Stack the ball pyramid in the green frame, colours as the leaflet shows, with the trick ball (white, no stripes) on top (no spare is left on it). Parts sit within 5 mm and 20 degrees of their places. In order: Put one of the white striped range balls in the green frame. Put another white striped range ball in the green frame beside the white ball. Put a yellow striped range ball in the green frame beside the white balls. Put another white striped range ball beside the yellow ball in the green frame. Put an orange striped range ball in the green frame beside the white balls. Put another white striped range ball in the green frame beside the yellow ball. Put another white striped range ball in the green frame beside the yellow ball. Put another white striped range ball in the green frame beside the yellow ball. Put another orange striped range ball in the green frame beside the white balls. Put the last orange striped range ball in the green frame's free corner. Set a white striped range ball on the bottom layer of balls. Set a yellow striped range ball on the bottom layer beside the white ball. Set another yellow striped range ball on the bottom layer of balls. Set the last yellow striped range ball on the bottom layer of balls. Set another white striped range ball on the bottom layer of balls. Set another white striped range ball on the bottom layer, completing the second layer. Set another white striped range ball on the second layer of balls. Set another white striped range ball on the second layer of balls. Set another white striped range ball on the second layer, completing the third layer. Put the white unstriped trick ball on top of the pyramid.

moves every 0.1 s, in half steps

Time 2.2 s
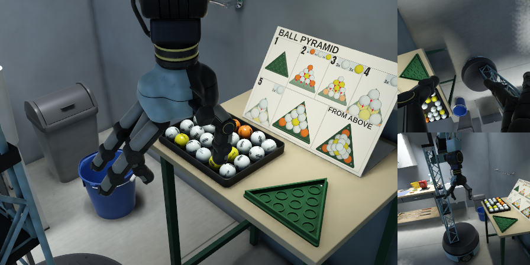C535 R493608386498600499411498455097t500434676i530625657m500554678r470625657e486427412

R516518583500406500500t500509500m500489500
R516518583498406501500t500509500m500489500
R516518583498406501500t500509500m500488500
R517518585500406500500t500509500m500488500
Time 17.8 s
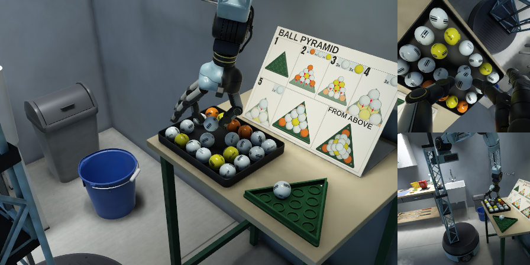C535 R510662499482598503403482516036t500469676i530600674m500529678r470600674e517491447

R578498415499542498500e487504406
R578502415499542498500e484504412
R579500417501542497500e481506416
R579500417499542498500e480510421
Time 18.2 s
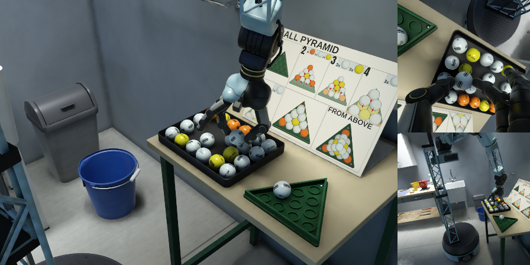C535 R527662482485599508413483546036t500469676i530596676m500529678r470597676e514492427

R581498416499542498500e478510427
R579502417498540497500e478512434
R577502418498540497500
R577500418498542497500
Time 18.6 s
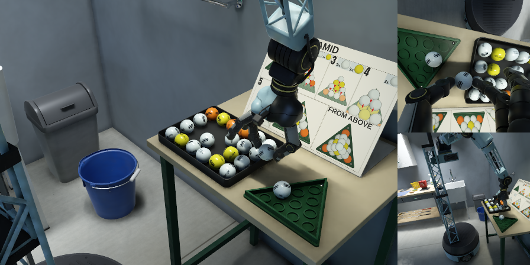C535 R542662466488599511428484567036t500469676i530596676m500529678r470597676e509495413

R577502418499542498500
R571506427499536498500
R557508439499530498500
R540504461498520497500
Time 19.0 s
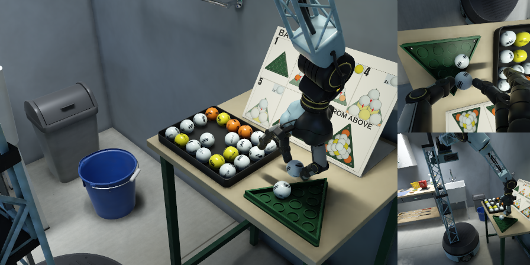C535 R558663449492599513451485586036t500469676i530596676m500529678r470597676e506500405

R519502482499510498500e495508491
R506502494499504498500e497504495
R501500497
hold
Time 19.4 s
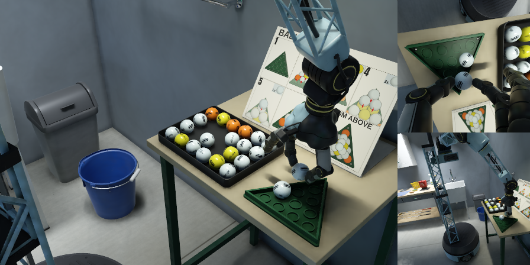C535 R560663448493599513453486587036t500469676i530596676m500529678r470597676e505502403

hold
R502514499
R505528497
R504538500
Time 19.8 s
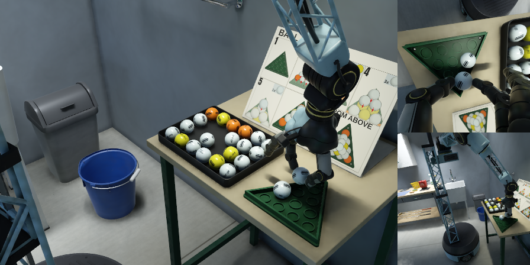C535 R560667447493599513453486587036t500469676i530596676m500529678r470597676e505504404

R501538502
R497534502
R497526502t500506499i500499500m500491498
R498518504t500502499m500497499
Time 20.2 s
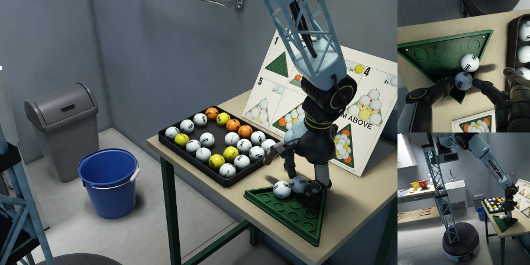C535 R560674448493599513453486587037t500469676i530595676m500529678r470597676e505511405

R499510503t500499500i500501500m500501500
Ri500501500
R500502500t500499500
Rt500499500m500501500
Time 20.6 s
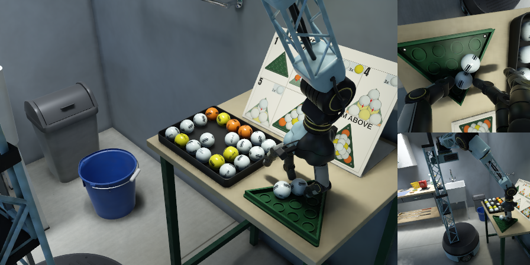C535 R560675448494599512453486587039t500468676i530596676m500530678r470597676e506512406

Rt500497500m500503500
hold
Ri500509495r500509495
R498496501t500498500i500517490m500501500r500516490
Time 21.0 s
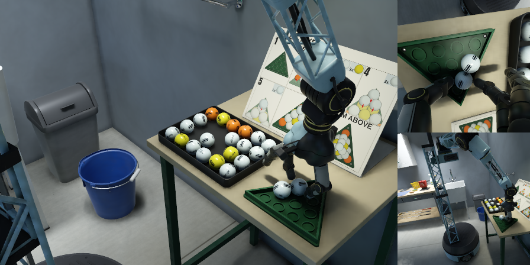C535 R560675448494599512453486587045t500465676i530600674m500533678r470601674e506512406

R500492500i500517490m500501500r500516490
R498478501500502500500i500516489r500516489
R497460502500506500500i500512491r500513491
R491450508500516500500i500510492r500510492
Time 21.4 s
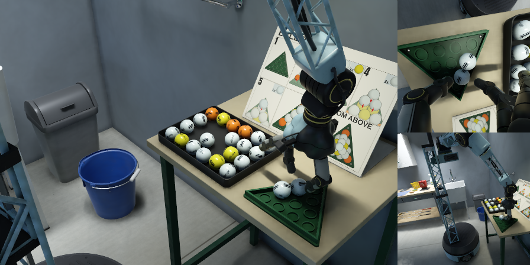C535 R560669449494599513456486589046t500464676i530620661m500534678r470622660e506507406

R481454515501528502500e502440499
R472466523501540502500e509444511
R468480528501550502500r500503497
R464492530501554502500i500501499
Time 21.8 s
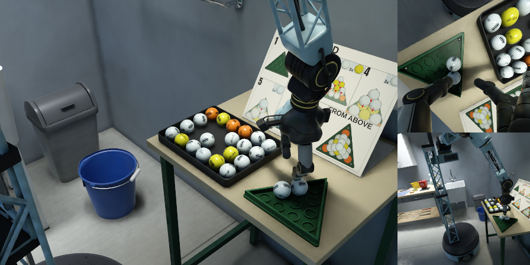C535 R554663453498599514481485597046t500464676i530624658m500534678r470622660e508495409

R463498533501556502500r500504496
R462500531502556499500
R462498531502556499500
R462498531500556500500
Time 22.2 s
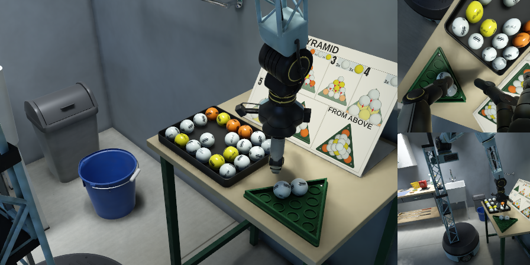C535 R546663460505599515528484595047t500464676i530625657m500534678r470622660e513486424

R463500533500556500500
R463500533500554500500
R462500531500554500500
R462498531500556500500
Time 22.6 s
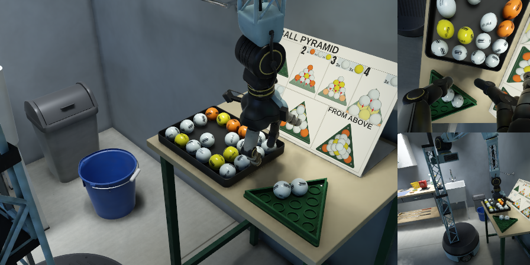C535 R538663467511599513564483575047t500464676i530625657m500534678r470622660e516481446

R463500533500556500500
R463500533499554498500
R464500534499554498500
R464500534499554498500
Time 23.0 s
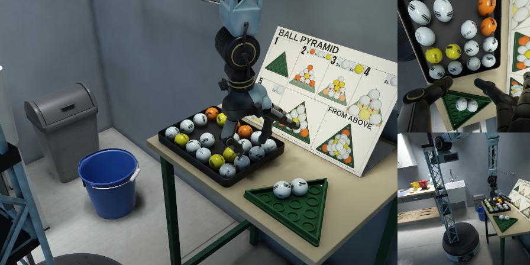C535 R531663474516598508589482542047t500464676i530625657m500534678r470622660e517479463

R463500533499556498500
R463500533499556498500
R463502533499554498500
R465504532499550498500
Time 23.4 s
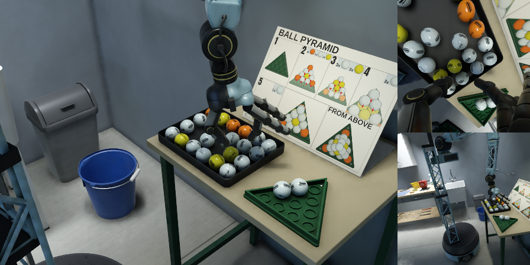C535 R523663481519598500598481502047t500464676i530625657m500534678r470622660e515479478

R470506529500546500500
R478506522500534500500
R486506512500520500500
R494502506500508500500
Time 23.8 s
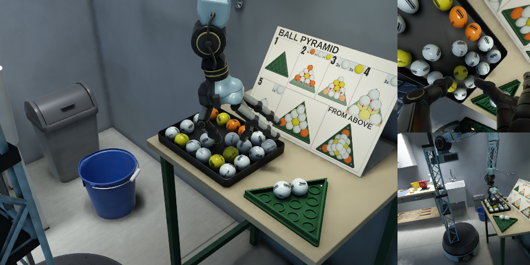C535 R519664484519598497596481481047t500464676i530625657m500534678r470622660e514481485

R498500501
hold
hold
R501516502
R502530503
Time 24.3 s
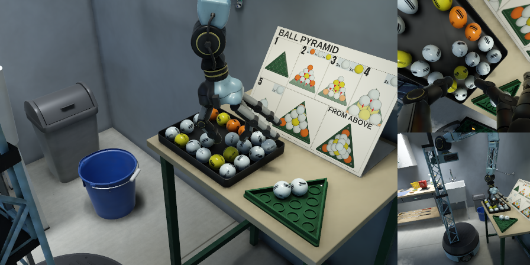C535 R519665485519598496596481480047t500464676i530625657m500534678r470622660e514482486

R501540502
R501538502
R500534500
R500526500t500501500m500498500r500503497
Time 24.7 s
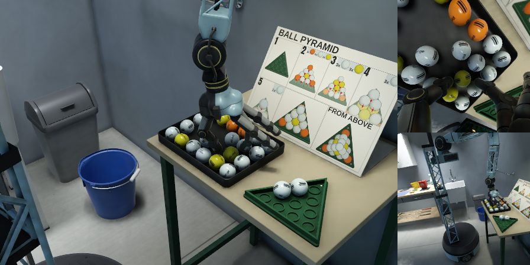C535 R519674485518598496596481480047t500464676i530625657m500534678r470622660e515490487

R500518500t500505500m500495500
R500512500
Rt500505500m500495500
Rt500501500m500500501
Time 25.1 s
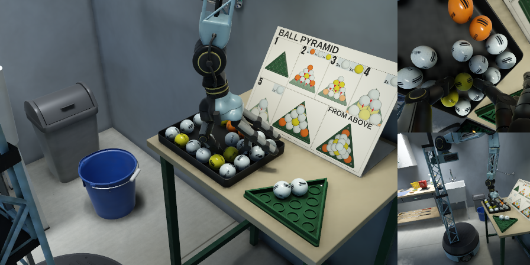C535 R519676485518598496596481480039t500468676i530625657m500530678r470621660e515493486

Rt500502500i500499501m500495499r500503497
Rt500505499i500495505m500490497r500500499
Rt500507498i500493506m500487496r500496504
R498496501i500493506r500494505
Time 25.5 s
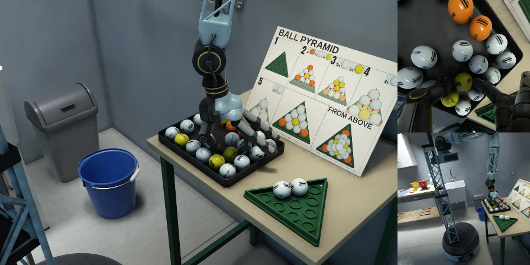C535 R519676485518598496596481480037t500468676i530621660m500529678r470617663e515493486

R500488500t500508498i500492506m500488497r500494505
R500468500i500492506r500494505
R502450496i500492506r500495504
R512442484500496500500i500492505
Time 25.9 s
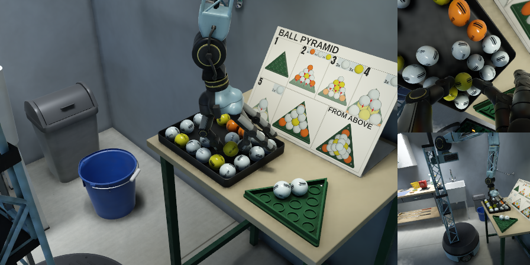C535 R519670485519598496596481480037t500468676i530611668m500528678r470611668e515487486

R525446467500492500500i500492505r500497502
R541462446499486503500
R554478429499482503500i500494503
R562492420500480504500
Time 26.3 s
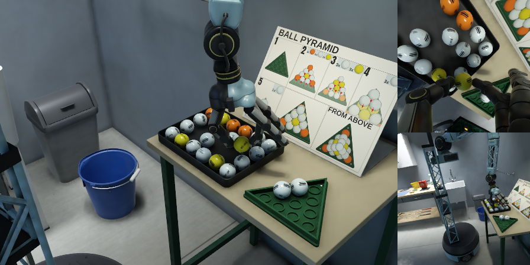C535 R527662475518598498598482490037t500468676i530603673m500528678r470608670e515478476

R562498416502478503500i500496502
R564498415501478502500i500495502
R565498416501478502500
R564500419499478503500
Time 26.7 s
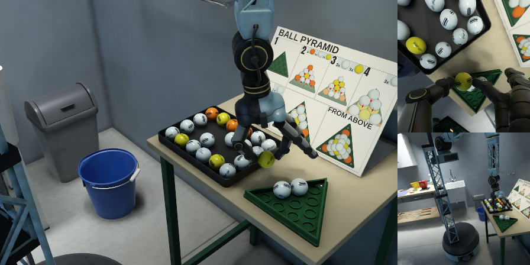C535 R541661457516599501599484506036t500468676i530597675m500528678r470608670e517478455

R561502418499478503500i500498501
R556506426501482502500
R546506436501484502500
R531504459500490500500
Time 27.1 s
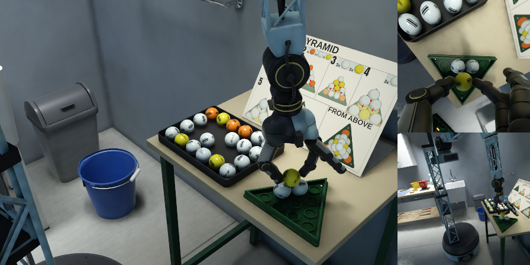C535 R552662442514599503597486519036t500468676i530595676m500528678r470608670e515482437

R517502481
R506502494499498498500
hold
hold
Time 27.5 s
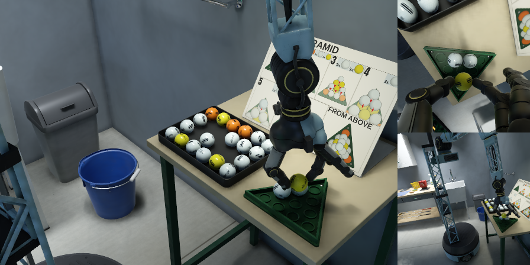C535 R555663438514599503596486523036t500468676i530595676m500528678r470608670e515483434

hold
R500514500
R502530499
R502540499
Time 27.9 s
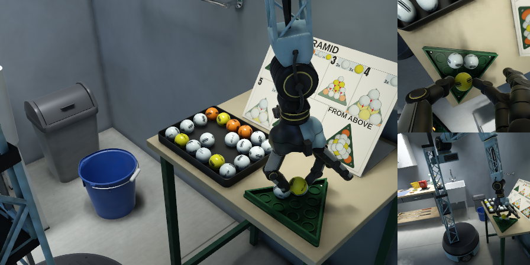C535 R555665438514599503596486523036t500468676i530595676m500528678r470608670e515486434

R503538501
R498534504
R498526504t500506499m500491498
R499520503t500502499m500497499
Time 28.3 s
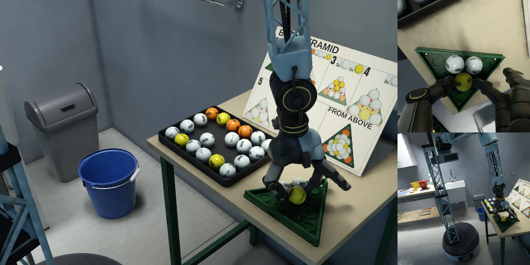C535 R555674439514599503596486523037t500468676i530595676m500528678r470608670e516493435

R501512502t500499500m500501500
hold
Rt500499500
Rt500499500m500501500
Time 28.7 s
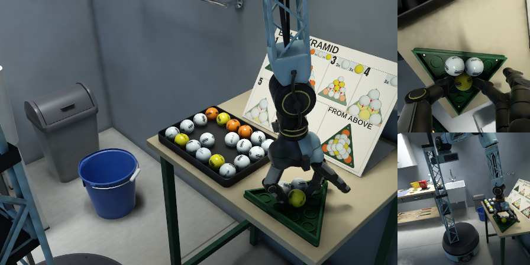C535 R556675439514599503596486523040t500467676i530595676m500530678r470608670e516495435

Rt500497500m500503500
Rt500497500
hold
Ri500514492m500502500r500508494
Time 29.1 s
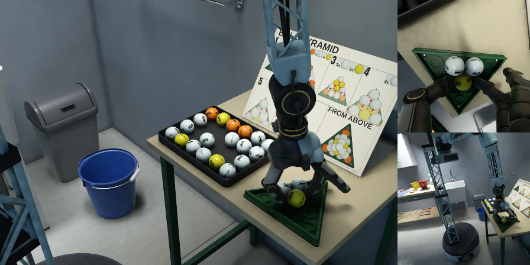C535 R555675439514599503596486523045t500464676i530595676m500533678r470608670e516495435

R500494500i500519489r500509493
R500486500i500520488r500509493
R496470505i500517488r500510492
R492456514i500511491r500508493
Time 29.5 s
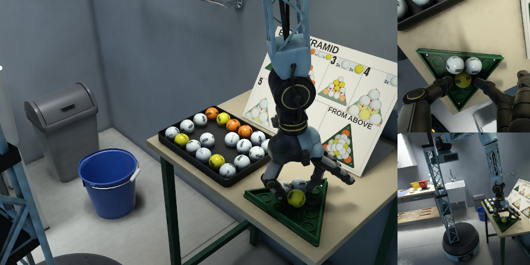C535 R555671439514599503596486523047t500464676i530619662m500534678r470620661e516492435

R483450535502502499500i500507494r500506495
R472456555501504497500
R464472574501504497500
R460488586501504497500i500501499
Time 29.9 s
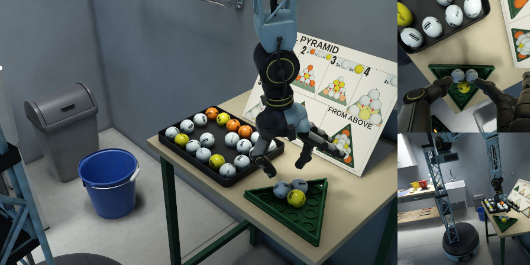C535 R549663452516599503597483520047t500464676i530624657m500534678r470625657e516481445

R457498590500504496500
R457500590501504495500
R457500590501502495500
R456500588500504496500
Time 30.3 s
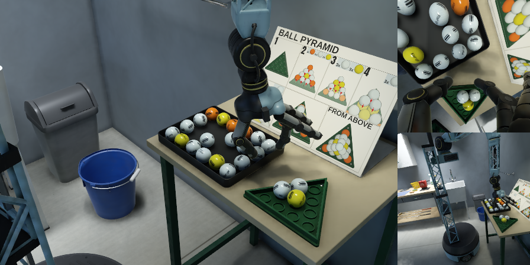C535 R540663471520598504596479517047t500464676i530624657m500534678r470625657e517480463

R456502588500504496500
R456504588500504496500
R460506579
R466506566501502497500
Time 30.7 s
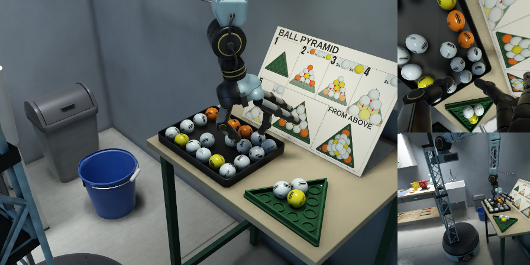C535 R531664489523597503596477515047t500464676i530624657m500534678r470625657e515481483

R479506544
R490504522e497504515
hold
R498500501
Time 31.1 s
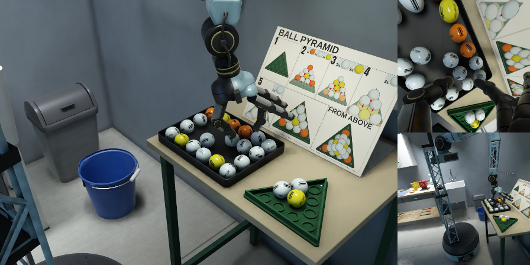C535 R529665493524597503596476514047t500464676i530624657m500534678r470625657e513482489

hold
hold
R500514500
R500530500
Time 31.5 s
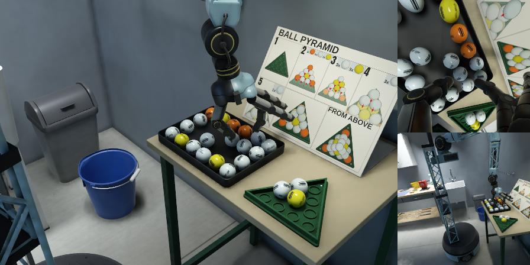C535 R528667493523597503596476514047t500464676i530624657m500534678r470625657e514483489

R500540500
R500538500
R497534499
R500526500t500502500m500498500
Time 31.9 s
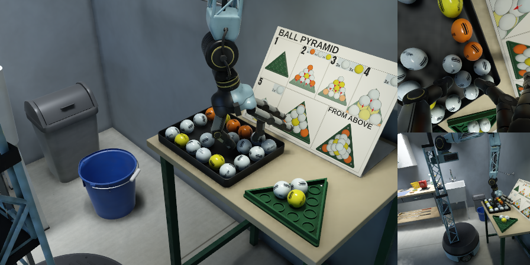C535 R528674493523597503596476514047t500464676i530624657m500534678r470625657e514491489

R500518500t500505500m500495500
R500510500m500495500
R498506501t500505500m500495500
R498502501t500505500m500499500
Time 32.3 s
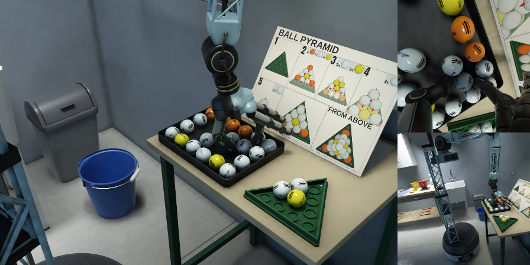C535 R529677493524597503596476514039t500468676i530624657m500531678r470625657e514494489

Rt500502500i500499501m500495499
Rt500504498i500496504m500490497r500497503
Rt500506498i500493506m500486496r500492507
R500496500i500492506r500491508
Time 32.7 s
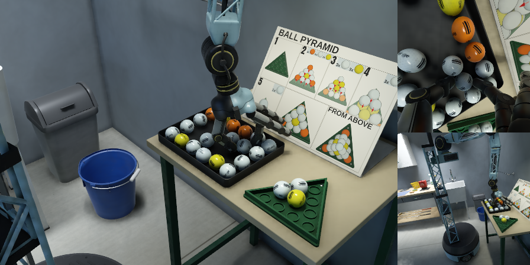C535 R528676493524597503596476514037t500469676i530620661m500529678r470620661e514494489

R500486500t500508498i500492506r500491507
R501468497i500492506r500492506
R504450495500498500500i500492505r500493505
R513438483500490500500i500492505r500493505
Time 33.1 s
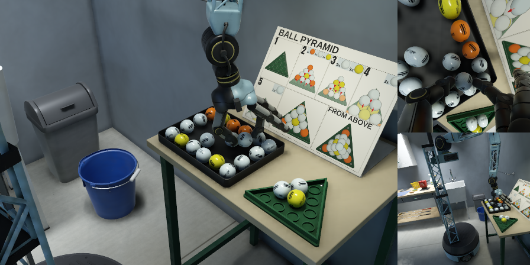C535 R529669493524597504596476516037t500469676i530609668m500529678r470610669e514487489

R524438465501478502500i500492505
R541452439500464504500i500492505r500498501
R557470419499452505500i500492505
R564486412499448505500i500492504r500501499
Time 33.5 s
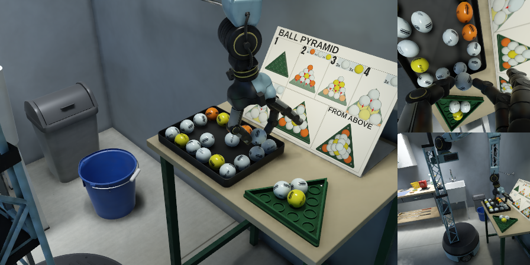C535 R537660482520598508590478538037t500469676i530601673m500529678r470606671e516477472

R561496414499450505500r500498501
R559498415498450504500r500496502
R558500416498452504500
R558502416499452503500i500498501r500496502
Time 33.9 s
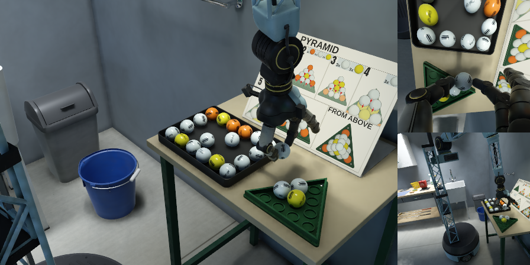C535 R549660464513598512570482569037t500469676i530596676m500529678r470603673e516479443

R561506414499448503500r500496502e475544353
R563508413497448502500e471554371
R556514421497452502500r500496502e469558391
R547514433498462501500e474556420
